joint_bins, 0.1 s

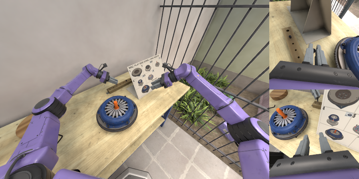R joints 82 30 110 72 93 81 -74, 615 -21 1029, 5 77 -64, 100 -6 0, 32. L joints 79 45 107 50 105 88 -103, 679 275 969, 24 -78 -57, -96 -29 -1, 11. Torso joints 704. Base. Camera 132 16 1426, 72 14 -68, 19 -98 0

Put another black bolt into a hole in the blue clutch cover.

128 128 128 128 128 128 128 88 130 133 124 132 126 144 111 0 128 128 128 128
